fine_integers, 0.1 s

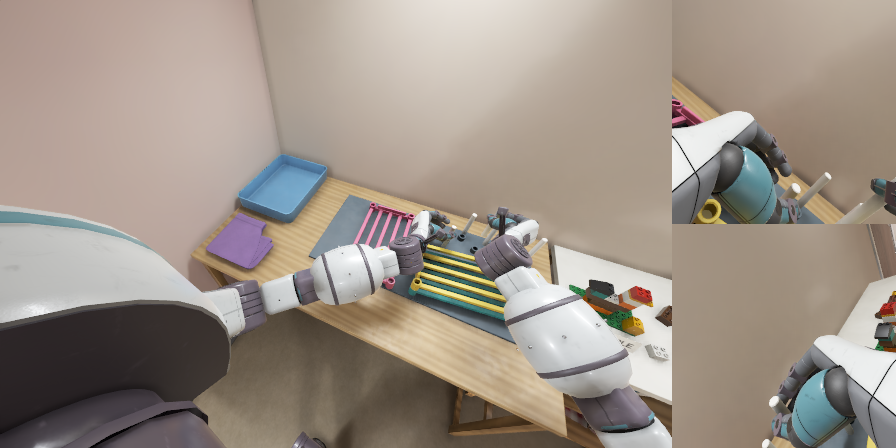R 844 -59 201, 72 49 -48, 56 -83 -1, 8, tips 22 43 153, 30 71 154, 6 72 154. L 795 53 124, 67 -61 -43, -68 -73 0, 30, tips 21 -33 153, 30 -83 154, 6 -83 154. Base. Camera 144 45 759, 54 38 -75, 58 -82 0
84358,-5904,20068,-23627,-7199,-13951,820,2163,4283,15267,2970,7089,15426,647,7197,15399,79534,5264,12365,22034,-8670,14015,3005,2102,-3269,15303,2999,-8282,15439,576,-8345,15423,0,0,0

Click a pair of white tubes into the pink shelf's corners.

84328,-5908,20030,-23623,-7202,-13944,0,2417,6764,14360,2899,5483,14770,634,6379,15032,80426,4403,11036,22071,-8645,14003,2672,2102,-3518,15303,2999,-8032,15439,576,-8044,15423,-5,2,2
